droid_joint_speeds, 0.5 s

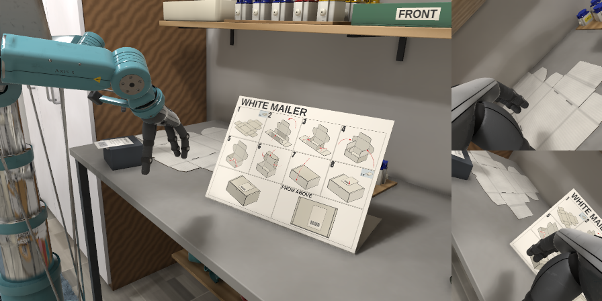R joints -37 25 26 108 62 -53 -48, 228 -415 984, -1 0 -100, 93 37 -1, 96, tips 15 -12 123, 21 106 124, 4 106 125. L joints 18 14 -63 98 -17 -71 65, 395 22 1007, 14 -2 -99, -99 5 -14, 90, tips 15 4 125, 21 -99 126, 4 -102 125. Torso joints 575. Base. Camera -147 -1066 1269, 61 72 -33, 77 -64 2

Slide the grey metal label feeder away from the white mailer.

[0.49, -0.10, -0.64, 0.02, -0.44, -0.20, 0.08, 0.00, 0.000, 0.000, 0.000, 0.000, 0.000, 0.000, 0.000, 0.000, 0.000, 0.01, 0.32, 0.08, -0.07, -0.03, 0.50, 0.09, 0.01, 0.000, 0.000, 0.000, 0.000, 0.000, 0.000, 0.000, 0.000, 0.000, 0.000, 0.000, 0.000, 0.000]
